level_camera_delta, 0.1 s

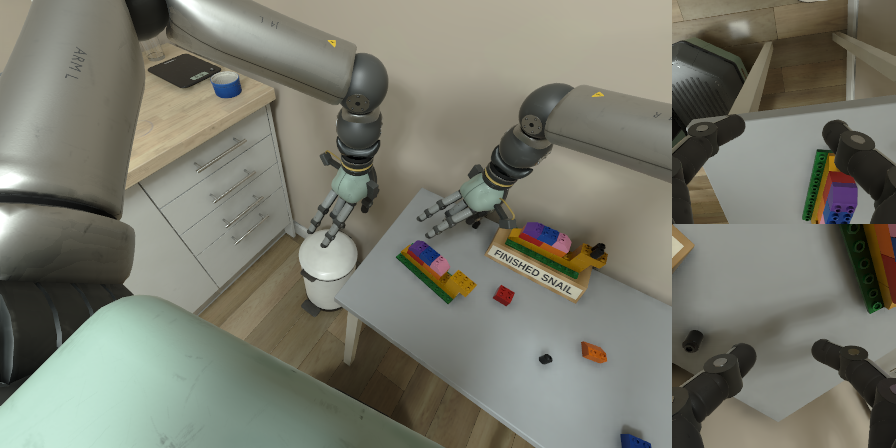R 296 540 418, -11 99 7, -96 -9 -27, 38, tips 0 -29 145, 23 98 132, 0 27 146, -23 99 132. L 39 507 410, 1 100 0, 76 0 65, 53, tips 0 36 145, 23 -102 129, 0 -34 146, -23 -103 129. Base. Camera 624, 0 80 60, 100 0 0

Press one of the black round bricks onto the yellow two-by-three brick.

R536507520506523500499t500500500i500504497m500499500r500503497 L500500500500500500501t500501500i500501501m500499500r500500500 B500500500
